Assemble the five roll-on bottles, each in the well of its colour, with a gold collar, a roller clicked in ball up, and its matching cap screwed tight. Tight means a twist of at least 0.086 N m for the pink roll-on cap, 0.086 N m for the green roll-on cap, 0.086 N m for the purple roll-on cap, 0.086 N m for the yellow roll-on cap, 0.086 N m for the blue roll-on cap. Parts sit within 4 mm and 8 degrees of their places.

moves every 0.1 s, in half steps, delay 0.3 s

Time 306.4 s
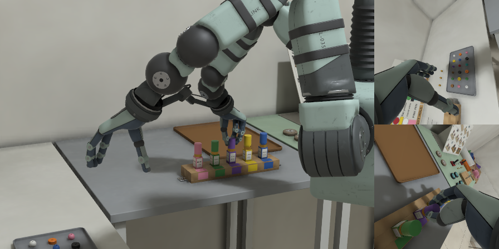C517 R531639669499600500586500551013t513527604i520551605m505553605r491536547e546541620 L469598515500600499592500461081t513510603i518411604m503411605r489410602e548513516

R504500499500542500500t501514495i499495498
Rt500511497i499496499m500492497
hold
R503498497500500500500
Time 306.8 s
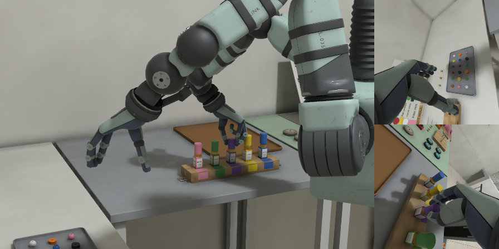C517 R531639669499600501600501503013t513526604i520551605m505553605r491536547e544548627 L469598516500600499592500461081t513510603i518411604m503411605r489410602e548513516

Rt501513496
R502498499500512500500t501515495i499495498m500491496
R501500497500528500500
R501500497500536500500
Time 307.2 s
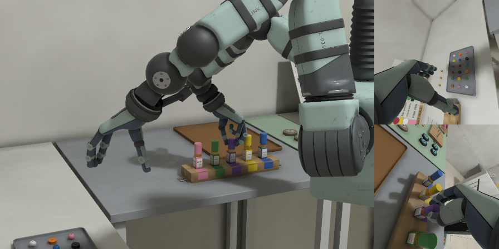C517 R531639669499600500600501500014t512526604i520551605m505553605r491536547e544549628 L469598515500600499592500461081t513510603i518411604m503411605r489410602e548513516

R503498497500538500500t502516495
R503498497500538500500m499490496
R503498497498538501500t503517494
R501500497498538501500
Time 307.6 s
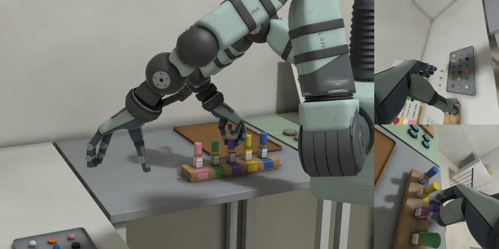C517 R531639669500600501598500481014t512526604i520551605m506553605r491536547e545551631 L469598516500600499592500461081t513510603i518411604m503411605r489410602e548513516

R501500496500538500500t504519493i499494498m499488494
R501498496500538500500t504521492i499493498m499487494
R501498496500538500500t505523491i498492498m499485493
R501500496500538500500
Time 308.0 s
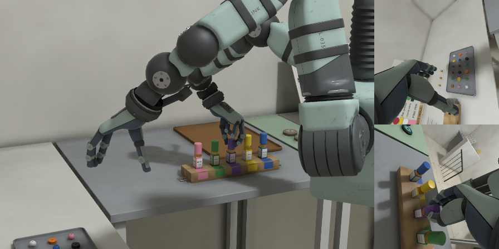C517 R531639669500600500589500454013t512527604i520551605m505554605r491536547e546554636 L469598516500600499592500461081t513510603i518411604m503411605r489410602e548513516

R501500496500538500500
R501498496501526502500t507522492i499495498m500486494
R501498496501512502500t508520492m500487494
Rt508519493i499496498
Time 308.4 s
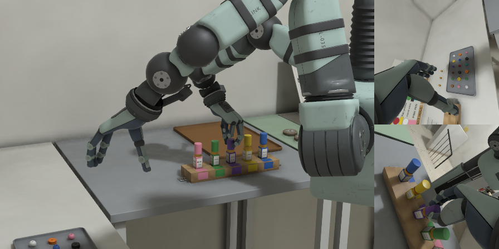C517 R531639668500600501573500432012t510527604i519549605m505554605r491536547e549557641 L469598516500600499592500461081t513510603i518411604m503411605r489410602e548513516

Rt508518494i499497499m498489495
Rt507515495m498489495
R501500496500502500500t503506499i500499500m499495499
Rt499500500i500499500m501500500
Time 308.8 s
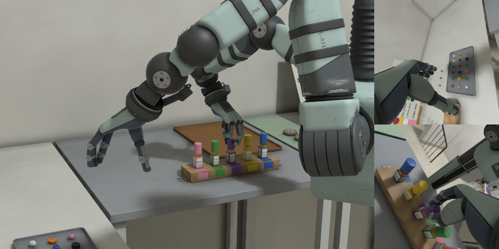C517 R531639668500600501567501426013t510527604i520549605m507554606r491536547e551557644 L469598516500600499592500461081t513510603i518411604m503411605r489410602e548513516

R501500497500502500500t500499500i500500499m501501500
R501500497500502500500i499500500m501501500
R502500499t501500500i500501500m501501500
R504498501500498500500t500498500i500502500m501503500
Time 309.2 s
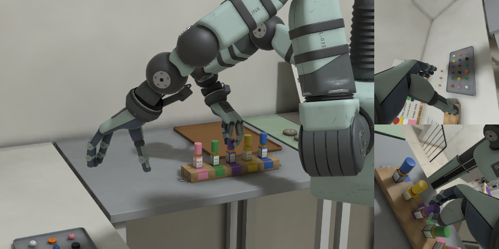C517 R531639668500600501566500425015t509525604i520551605m506555606r491536547e551557644 L469598516500600499592500461081t513510603i518411604m503411605r489410602e548513516

R504498501500480500500t501494500i500506500m500506500r500499502
R504498499500456500500t502494500i500508500r500498505
R501498497501426502500t503497500i500506500m499501499r500498505
R501498497500404500500i500502500r500498505
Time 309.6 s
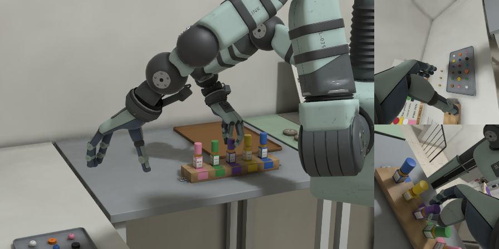C517 R531639668500600500567500426019t509523604i520552605m507557606r491536547e551558644 L469598516500600499592500461081t513510603i518411604m503411605r489410602e548513516

R501498497502408499500m499498500r500499504
R501498497502426499500t501501500
R502498499500456500500
R504498499500484500500
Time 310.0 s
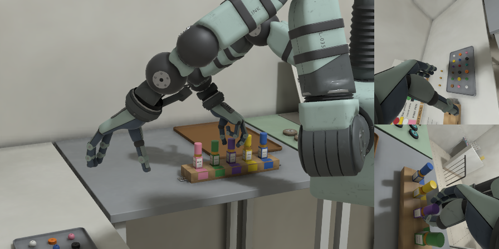C517 R531639668500600500596500474027t512519604i520559605m506559605r491534553e546553635 L469598516500600499592500461081t513510603i518411604m503411605r489410602e548513516

hold
Rr500500501
R502500499
R500498500
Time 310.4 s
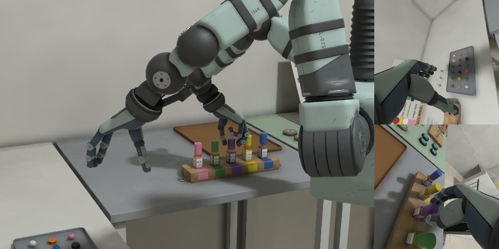C517 R531639668500600500600500500026t512520604i520558605m505559606r491534555e544549629 L469598515500600499592500461081t513510603i518411604m503411605r489410602e548513516

R501498502t500501500m500498500
R501498502t500504500i500497500m500495500
R502500499500502500500t500505500i500493500m500494500
Rt500505500i500491500m500494499
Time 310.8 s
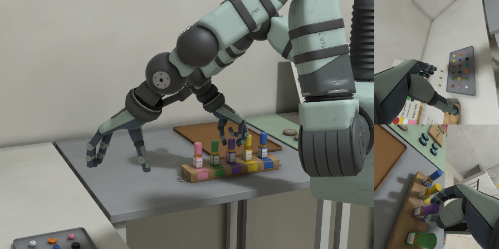C517 R531639668500600500600500500026t512520604i520558605m505559606r491534556e544549629 L469598515500600499592500461081t513510603i518411604m503411605r489410602e548513516

R502498499500502500500t500504500i500496500m500494499
Rt500500499m500499500
R502498499500502500500t501511497i499497499m500495498r500500499
R502500499500514500500t502523491i498491496m499490495r500500497
